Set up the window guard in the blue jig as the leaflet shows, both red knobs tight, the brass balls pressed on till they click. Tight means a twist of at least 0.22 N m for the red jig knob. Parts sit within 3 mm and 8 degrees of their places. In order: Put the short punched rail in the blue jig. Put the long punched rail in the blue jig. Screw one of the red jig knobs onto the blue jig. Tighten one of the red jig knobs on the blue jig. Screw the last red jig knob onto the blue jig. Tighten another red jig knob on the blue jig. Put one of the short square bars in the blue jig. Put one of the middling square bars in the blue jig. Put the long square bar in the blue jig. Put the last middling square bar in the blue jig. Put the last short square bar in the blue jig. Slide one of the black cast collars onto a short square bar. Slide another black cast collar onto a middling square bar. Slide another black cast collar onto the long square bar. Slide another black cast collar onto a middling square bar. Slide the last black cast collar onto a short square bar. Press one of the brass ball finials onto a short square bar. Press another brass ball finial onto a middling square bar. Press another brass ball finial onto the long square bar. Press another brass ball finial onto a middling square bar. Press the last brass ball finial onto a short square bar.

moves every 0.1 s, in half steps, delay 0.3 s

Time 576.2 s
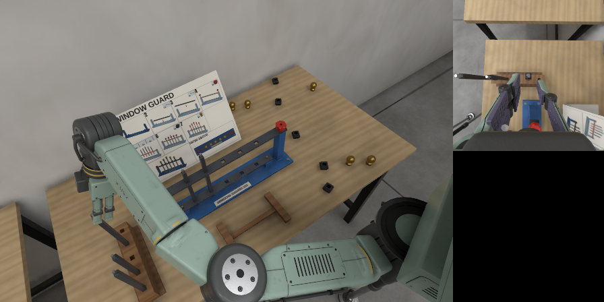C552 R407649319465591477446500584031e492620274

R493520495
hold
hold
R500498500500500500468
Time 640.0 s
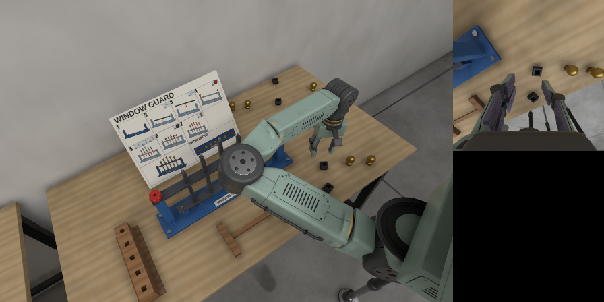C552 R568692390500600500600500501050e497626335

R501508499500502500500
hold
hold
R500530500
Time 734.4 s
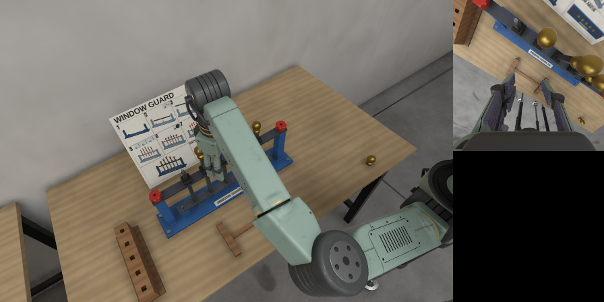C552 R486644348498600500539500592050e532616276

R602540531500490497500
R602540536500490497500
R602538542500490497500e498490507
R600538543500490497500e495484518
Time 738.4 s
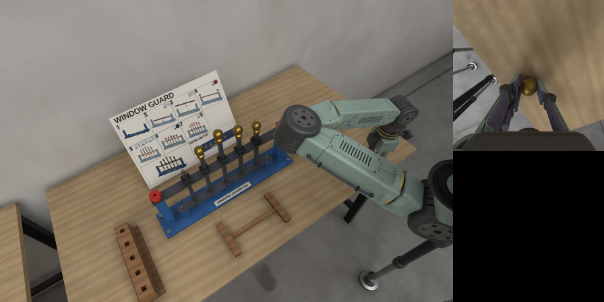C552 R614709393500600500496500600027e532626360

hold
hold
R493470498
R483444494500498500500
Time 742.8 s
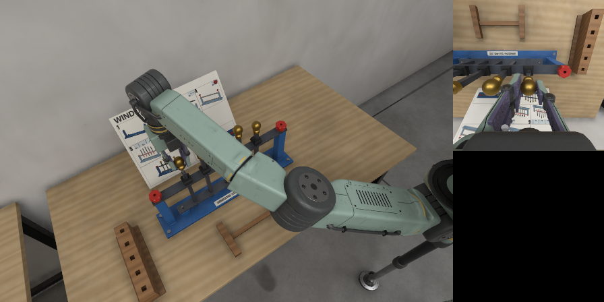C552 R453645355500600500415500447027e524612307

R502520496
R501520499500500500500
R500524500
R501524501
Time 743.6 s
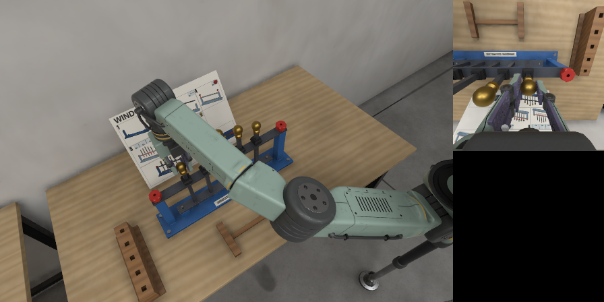C552 R454651354499600500416499446027e524614302

R500484500
R503482500
R503484500
hold
hold
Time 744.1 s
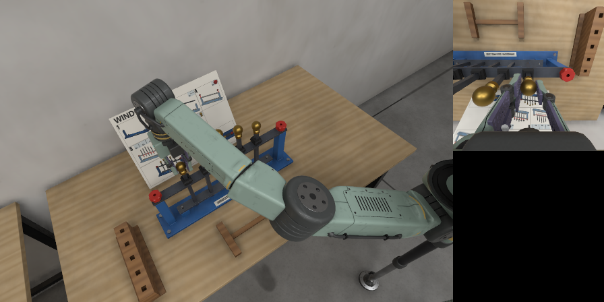C552 R454650354500600500415500447027e524614303

R500508500
R500516500
R500512500
R500500500
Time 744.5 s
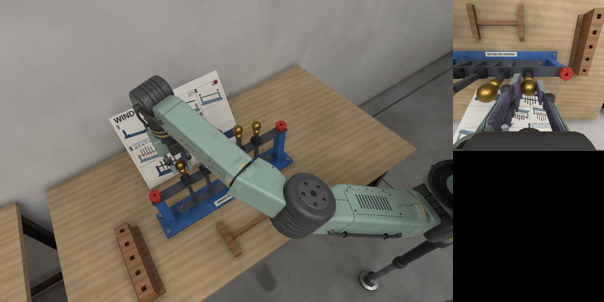C552 R454649354500600500415500447027e524613304

hold
hold
R500502500500500500514
hold
hold
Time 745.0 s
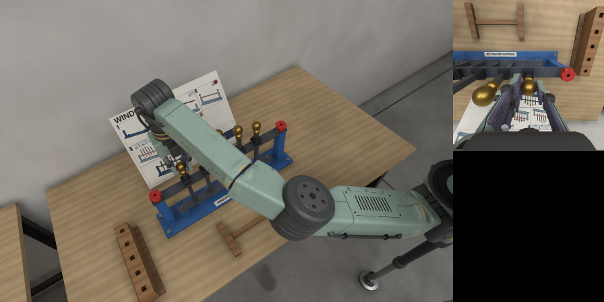C552 R454651354500600500415500447027e524614303

R500500500
hold
hold
hold
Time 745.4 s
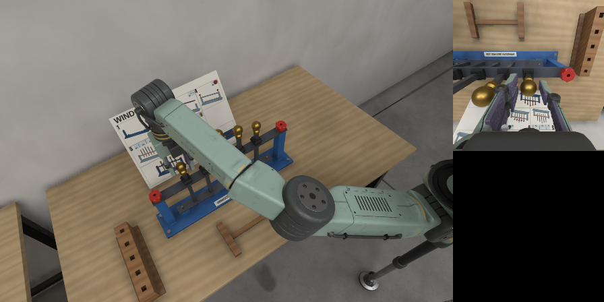C552 R454651354500600500415500447041e524615303

hold
R500474500
R500444500500500500539
R500418500
R504414496
R521440467
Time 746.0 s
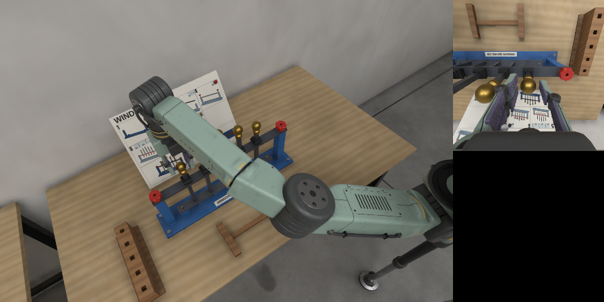C552 R454645354500600500416500446041e525612306

R541472435
R548504417
R547520424
R539524442
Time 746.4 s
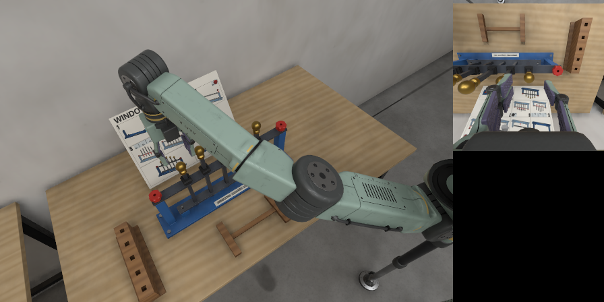C552 R457633350500600500415500447064e527607309

R530520456
R516512477
hold
R500502500
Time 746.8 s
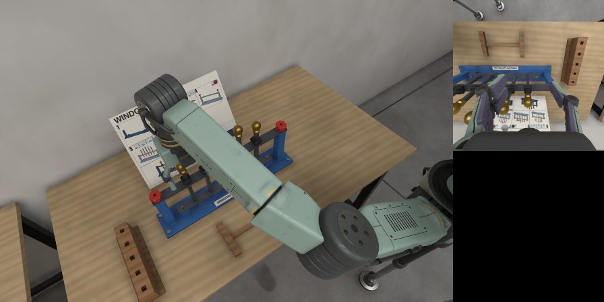C552 R466636335499600500415499447080e533606285

hold
hold
hold
hold
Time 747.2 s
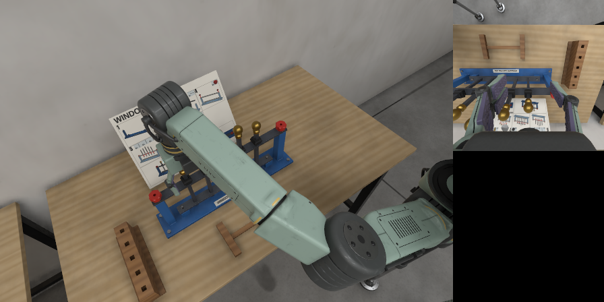C552 R467637333500600500415500447080e535606281

hold
hold
hold
hold
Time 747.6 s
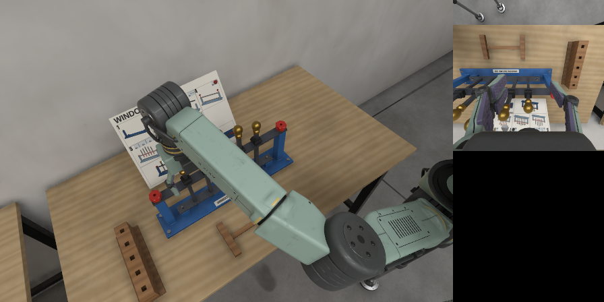C552 R467637333500600500415500447080e535606281

hold
hold
hold
hold
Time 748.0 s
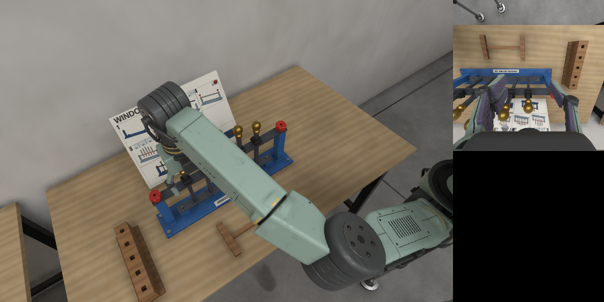C552 R467637333500600500415500447080e535606281

done
